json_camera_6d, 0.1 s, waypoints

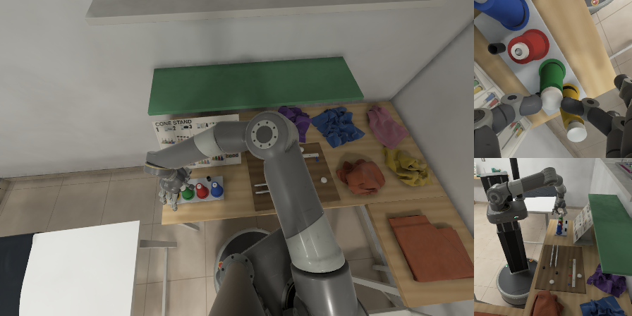R -260 137 859, -1 43 90, -49 78 -38, 24, tips 0 -26 159, 30 94 176, 0 21 161, -30 95 176. Base. Head 59 64. Camera 977, 0 -44 -90
{"arm": {"position": [-0.260, 0.137, 0.859], "rotation": [0.873, 0.443, -0.205, -0.488, 0.785, -0.382], "gripper": 0.024, "thumb": [0.000, -0.026, 0.159], "index": [0.030, 0.094, 0.176], "middle": [0.000, 0.021, 0.161], "ring": [-0.030, 0.095, 0.176]}, "base": [0.000, 0.000, 0.000], "head": [1.028, 1.118]}

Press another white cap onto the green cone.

{"arm": {"position": [-0.260, 0.137, 0.857], "rotation": [0.873, 0.438, -0.215, -0.488, 0.785, -0.382], "gripper": 0.027, "thumb": [0.000, -0.029, 0.159], "index": [0.030, 0.095, 0.176], "middle": [0.000, 0.022, 0.161], "ring": [-0.030, 0.096, 0.176]}, "base": [0.000, 0.000, -0.001], "head": [1.025, 1.118]}
